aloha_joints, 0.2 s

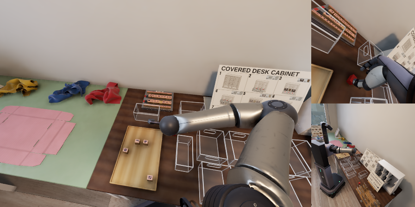R joints 97 66 62 135 45 97 -52, 398 -229 54, 3 -2 -100, 58 -81 3, 17, tips 13 18 104, 13 59 105, 5 37 62, -8 34 54. Torso joints 702. Base. Head -20 49. Camera 123 -28 611, 62 -22 -76, -34 -94 0
[1.701, 1.152, 1.082, 2.359, 0.791, 1.686, -0.906, 0.22, 0.013, 0.018, 0.104, 0.013, 0.059, 0.105, 0.005, 0.037, 0.062, -0.008, 0.034, 0.054, 0.702, 0.000, 0.000, 0.000, -0.349, 0.856]

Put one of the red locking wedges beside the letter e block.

[1.689, 1.150, 1.074, 2.371, 0.787, 1.699, -0.872, 0.24, 0.013, 0.017, 0.105, 0.013, 0.061, 0.105, 0.005, 0.037, 0.062, -0.008, 0.034, 0.056, 0.702, 0.000, 0.000, 0.000, -0.346, 0.855]
